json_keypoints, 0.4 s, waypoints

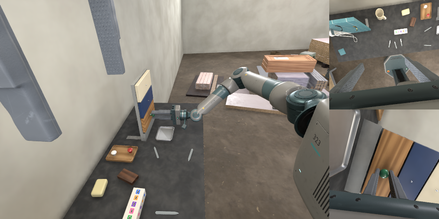R 709 -535 110, 100 -1 0, 0 22 97, 29. L 561 200 625, 0 0 -100, 0 -100 0, 128. Base. Camera 449 355 691, 18 -84 -51, -98 -16 -8
{"right": {"points": [588.6, -534.4, 109.9, 708.7, -540.4, 86.4, 708.6, -529.6, 134.0]}, "left": {"points": [560.8, 199.6, 744.7, 560.9, 125.6, 624.7, 560.6, 273.6, 624.7]}, "base": [0.0, 0.0, 0.000]}

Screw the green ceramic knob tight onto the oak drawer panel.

{"right": {"points": [588.3, -534.4, 109.5, 708.4, -520.2, 94.5, 708.1, -550.6, 124.9]}, "left": {"points": [560.8, 199.5, 744.7, 560.9, 125.4, 624.7, 560.7, 273.4, 624.6]}, "base": [0.3, -0.1, 0.001]}
